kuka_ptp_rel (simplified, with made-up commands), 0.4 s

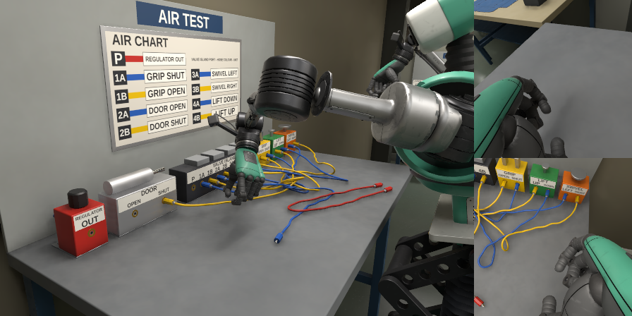R joints 141 109 -86 117 -74 108 -143, 309 -423 283, -19 40 -90, 93 -21 -29, 20, tips 16 22 106, 17 72 108, 6 43 74, -10 40 66, -22 40 59. L joints 119 36 -121 95 -85 111 21, 488 279 76, 23 30 -93, 79 -61 -1, 21, tips 17 -22 107, 17 -72 107, 7 -44 74, -10 -41 66, -22 -39 59. Torso joints 199. Base. Camera 35 917 404, 54 -80 -27, -83 -56 0

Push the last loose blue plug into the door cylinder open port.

R: PTP_REL {A1 0.30, A2 -0.22, A3 0.55, A4 -0.13, A5 0.30, A6 0.51, A7 0.23}
R: GRIP(20.6)
L: PTP_REL {A1 1.27, A2 -0.85, A3 -2.04, A4 -1.75, A5 11.56, A6 -0.38, A7 15.06}
L: GRIP(21.3)
SET_torso({t1 -2.7})
